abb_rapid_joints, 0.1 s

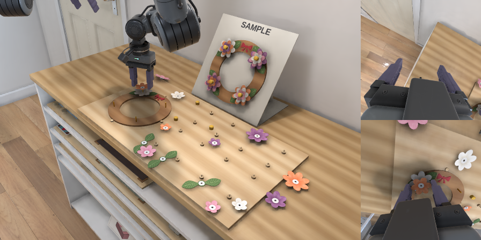R joints 8 14 -46 86 -63 -72 99, 291 -56 59, 0 0 -100, 15 -99 0, 53. L joints 5 2 30 99 -53 -75 24, 508 380 222, 45 0 -89, 0 -100 0, 94. Torso joints 786. Base. Camera -539 -684 612, 72 40 -57, 49 -87 0
T_ROB_R: MoveAbsJ [8.0,14.5,-46.0,86.3,-63.3,-72.1,99.2], vmax, fine, tool0;
T_ROB_R: g_MoveTo 52.8;
T_ROB_L: MoveAbsJ [5.4,1.6,29.6,99.1,-52.8,-75.1,24.5], vmax, fine, tool0;
T_ROB_L: g_MoveTo 94.0;
Set_torso [786.0];
Set_base [0.0,0.0,0.0];

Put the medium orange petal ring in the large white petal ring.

T_ROB_R: MoveAbsJ [8.7,14.8,-47.1,85.5,-61.8,-71.2,98.2], vmax, fine, tool0;
T_ROB_R: g_MoveTo 50.9;
T_ROB_L: MoveAbsJ [5.3,1.7,29.6,99.1,-52.7,-75.1,24.5], vmax, fine, tool0;
